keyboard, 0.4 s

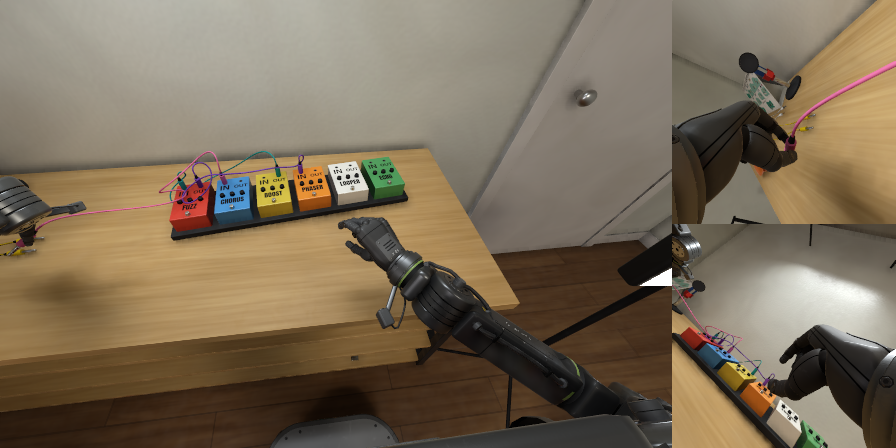R 20 397 315, -53 57 62, -37 -82 43, 15, tips 13 20 104, 13 59 105, 5 36 62, -8 34 55, -18 33 50. L -633 426 332, -40 91 -11, 76 26 -60, 3, tips 12 -27 104, 14 -48 105, 5 -37 54, -8 -34 49, -18 -34 44. Base. Head -6 49. Camera 560, 0 76 65, 100 0 0

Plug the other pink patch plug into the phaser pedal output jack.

R> x1 L> d10 r42 w6 i13 q8 l5 x3 middle 0 -1 0 ring -1 -1 -1 little 0 -1 -1
